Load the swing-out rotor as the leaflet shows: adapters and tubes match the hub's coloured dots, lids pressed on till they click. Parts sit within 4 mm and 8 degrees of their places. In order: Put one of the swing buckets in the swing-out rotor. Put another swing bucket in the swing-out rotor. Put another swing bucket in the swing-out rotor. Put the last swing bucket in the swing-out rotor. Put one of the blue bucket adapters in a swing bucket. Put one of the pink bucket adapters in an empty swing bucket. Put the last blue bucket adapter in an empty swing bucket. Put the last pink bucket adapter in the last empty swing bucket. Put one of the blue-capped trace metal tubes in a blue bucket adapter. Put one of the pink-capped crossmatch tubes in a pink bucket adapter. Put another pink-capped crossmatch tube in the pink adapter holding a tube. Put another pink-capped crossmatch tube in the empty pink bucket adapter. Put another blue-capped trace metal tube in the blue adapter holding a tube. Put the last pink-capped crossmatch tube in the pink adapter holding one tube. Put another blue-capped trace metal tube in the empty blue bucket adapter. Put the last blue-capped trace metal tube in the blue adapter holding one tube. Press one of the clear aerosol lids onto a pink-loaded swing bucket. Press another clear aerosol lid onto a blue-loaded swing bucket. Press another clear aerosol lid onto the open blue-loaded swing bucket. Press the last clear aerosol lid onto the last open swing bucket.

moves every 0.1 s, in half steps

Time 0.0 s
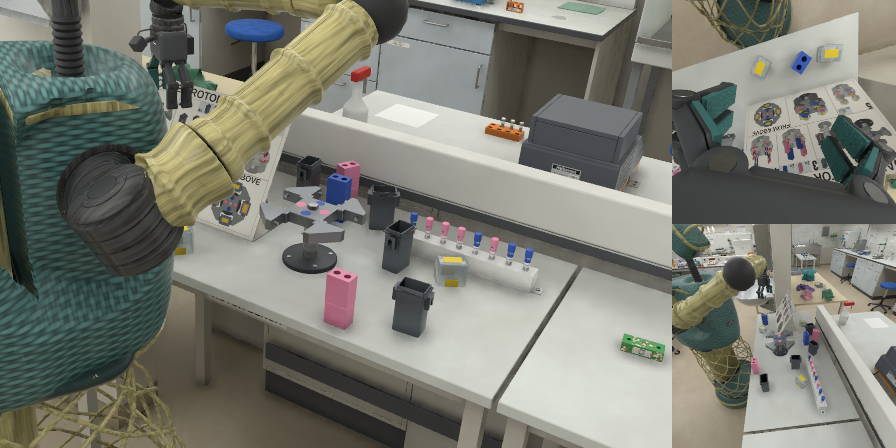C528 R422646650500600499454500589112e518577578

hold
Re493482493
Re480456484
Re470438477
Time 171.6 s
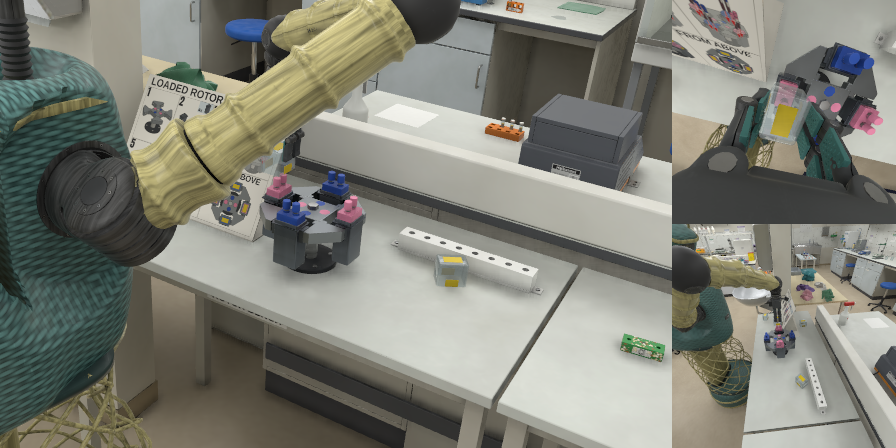C528 R480665639500600500586500449046e531565538

hold
R500502500
hold
hold
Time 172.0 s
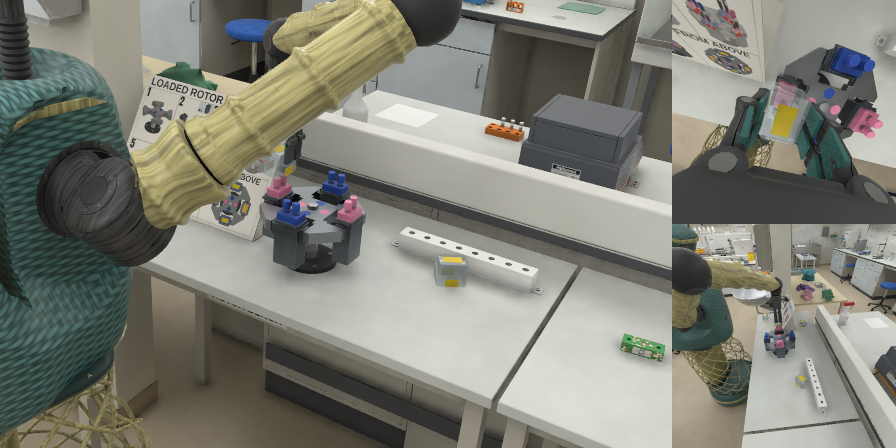C528 R481666639500600500586500450046e532566538

hold
R499504502
R500510504500502500500
R501522503
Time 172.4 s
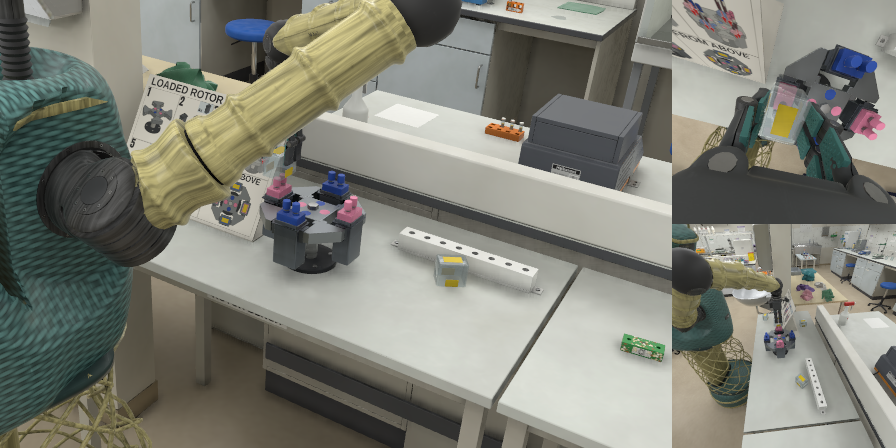C528 R481667639500600500586500449046e532566538

R500534500
R500542500
R500542500
R500534500
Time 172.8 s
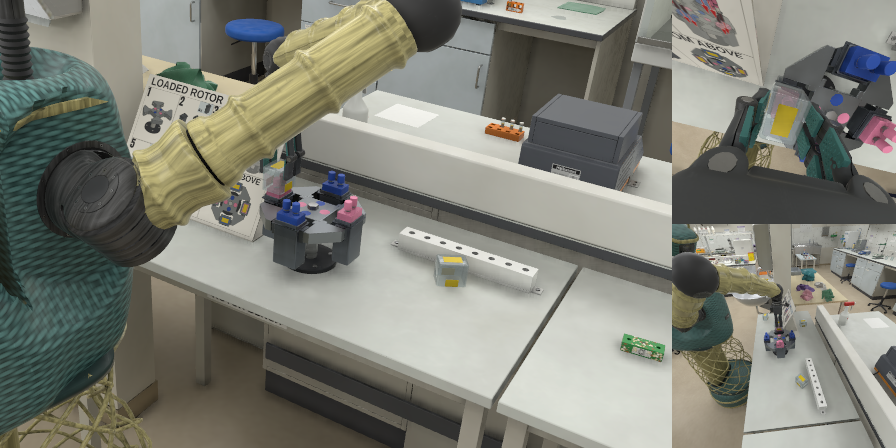C528 R481676639500600500586500449046e533569541

R498524499
R500516500
R500512500e504510505
R499512502e506510506
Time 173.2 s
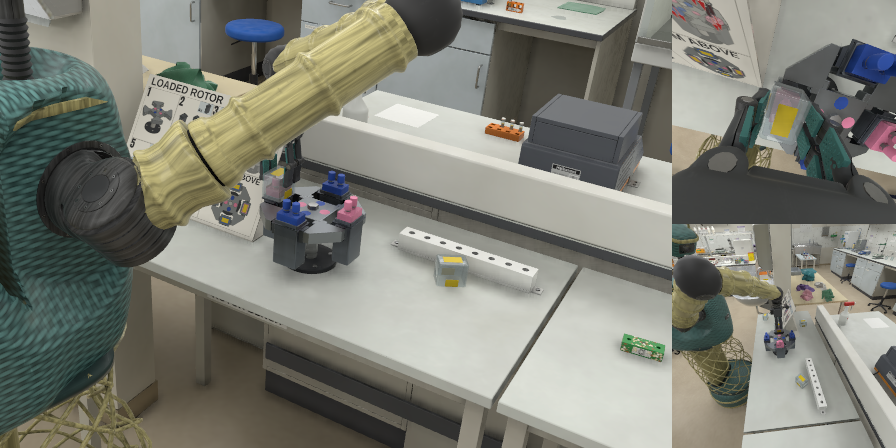C528 R481679639500600500586500449046e534571543

R500514500
R500520500
R500524500
hold
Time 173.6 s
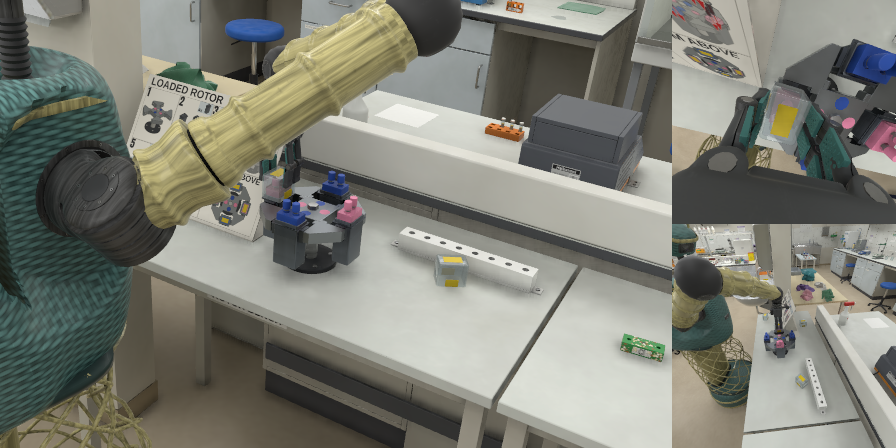C528 R481679639500600500586500449046e534571544

R500524500
hold
hold
R500514500
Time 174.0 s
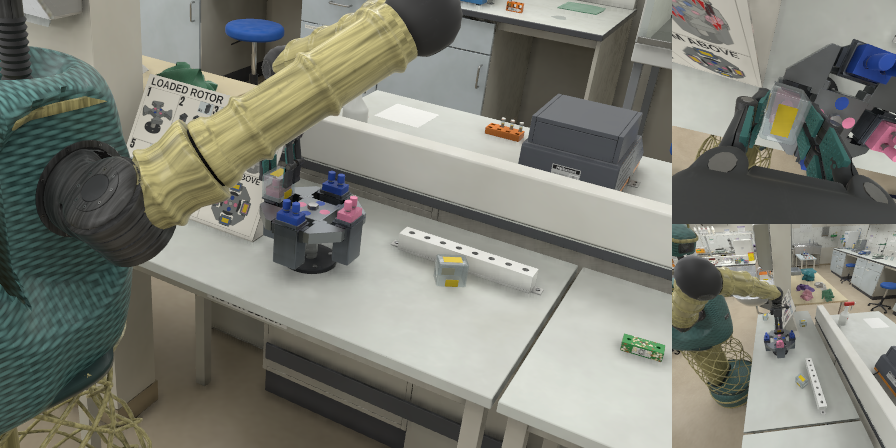C528 R481679639500600500586500449046e534571544

R500504500500500500510
R500502500
R500500500
hold
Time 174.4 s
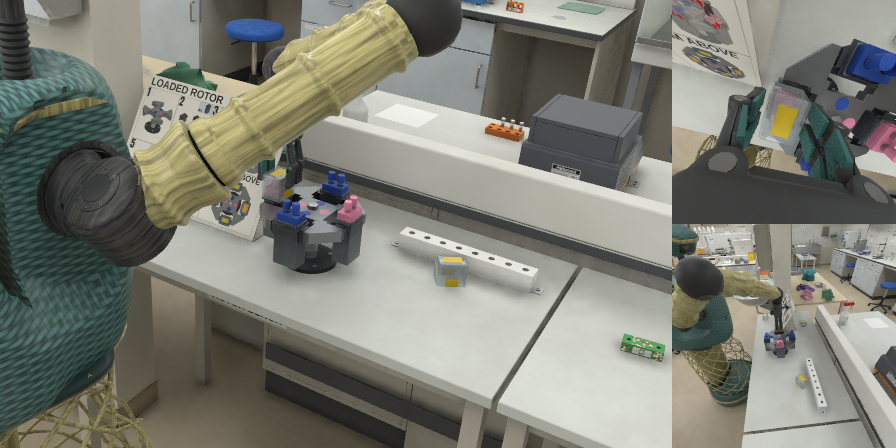C528 R481680639500600500586500449057e534571543

hold
hold
hold
hold
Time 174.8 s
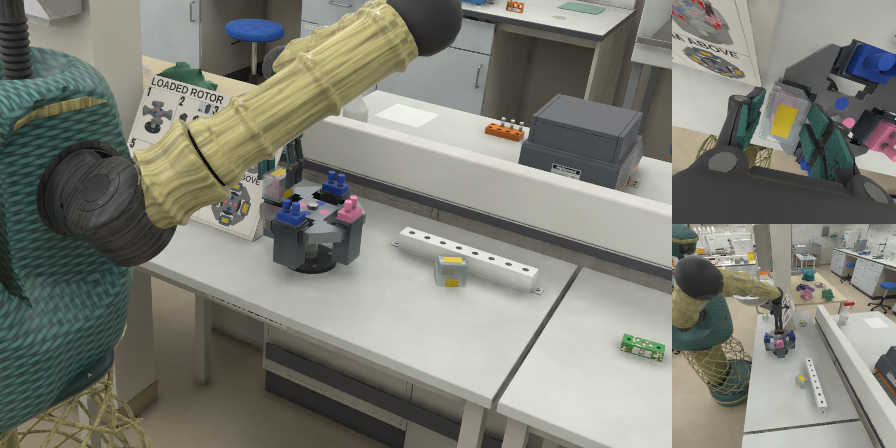C528 R481679639500600500586500449056e534571543

hold
R500480500
R498458503
R495436518
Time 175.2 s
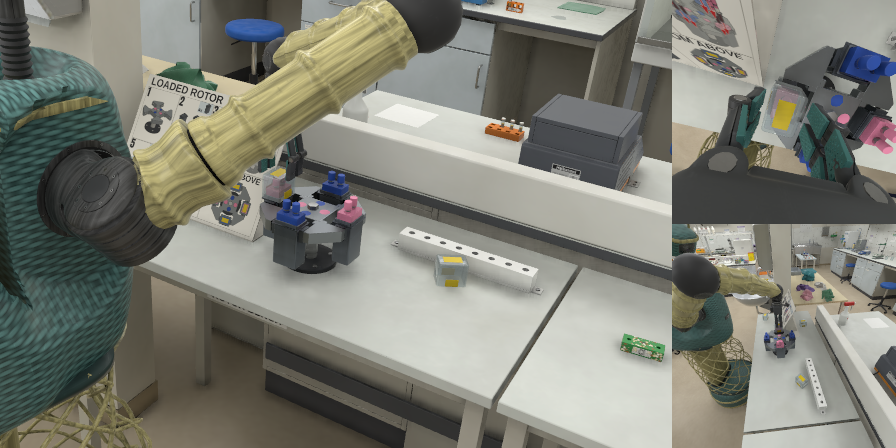C528 R481674640500600500586500449056e533569542

R493426537500498500508
R490424559
R486428573500498500500
R483430578500498500500
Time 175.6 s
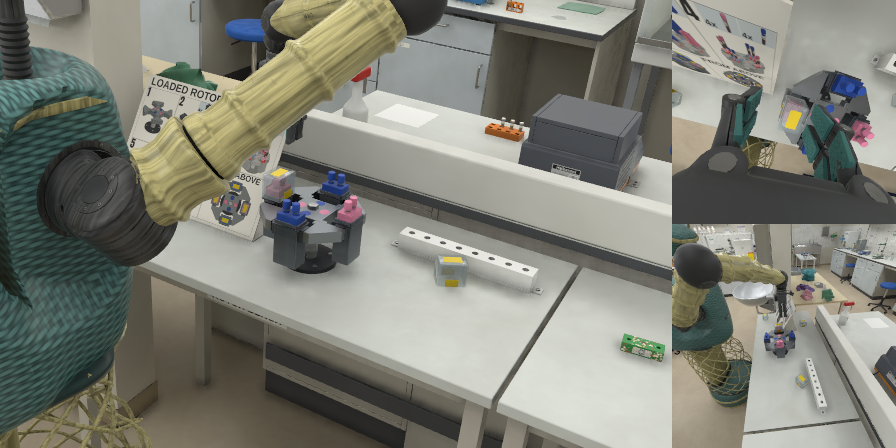C528 R478657653500600500587500450064e528565547

R482436580
R484454585501498498500
R482474596501496498500
R480490604500496500500
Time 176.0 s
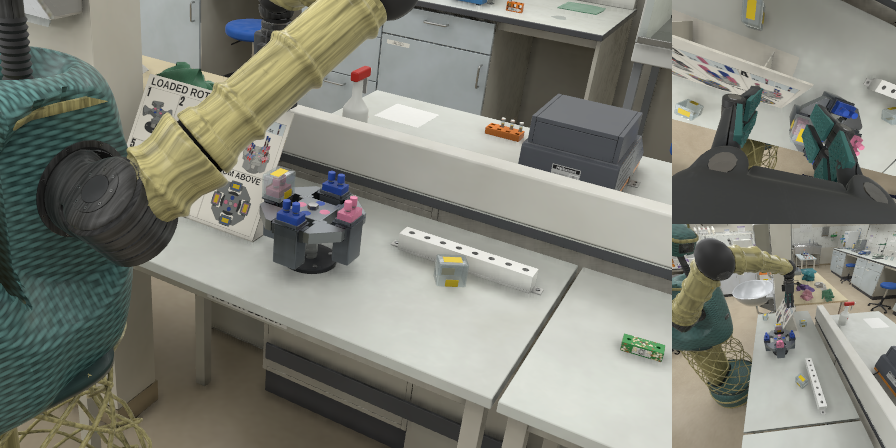C528 R474648672500600500588500452064e520563561

R478498607500496500500
R478502607
R481506602503498499500
R483512590503496499500
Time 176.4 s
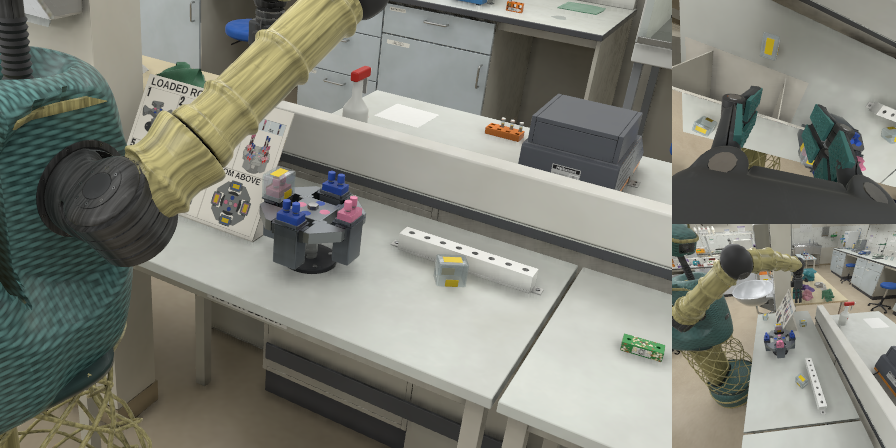C528 R469649694500600499589500454064e511568580

R486522573
R490542550
R495564534
R496586528
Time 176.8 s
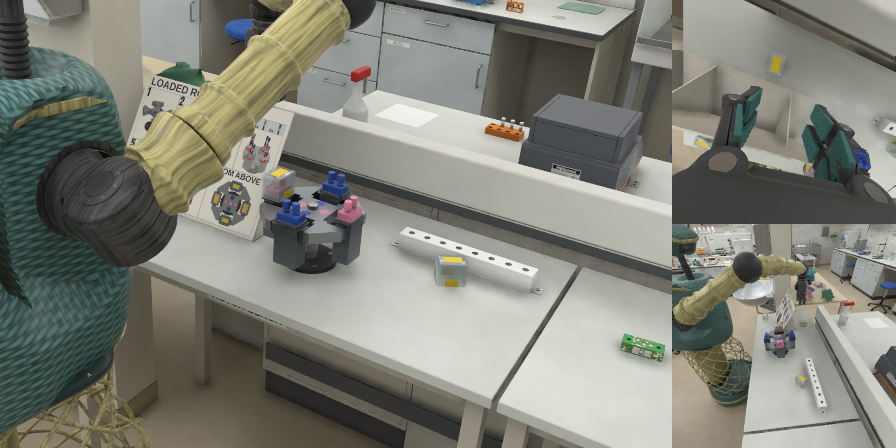C528 R467659704500600500589500455064e506576591

R495600529501498498500
R494604531
R494604531
R493604528
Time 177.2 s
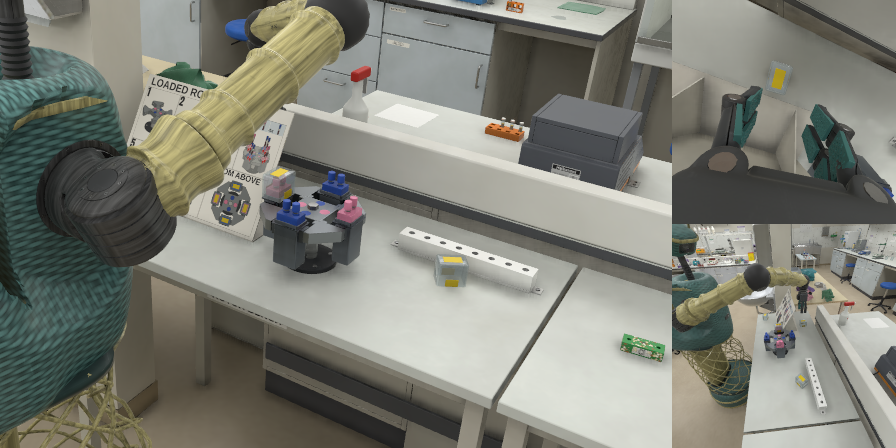C528 R466679710500600499590499456064e504587601

R495600529502498501500
R494588527
R497572521
R497550514
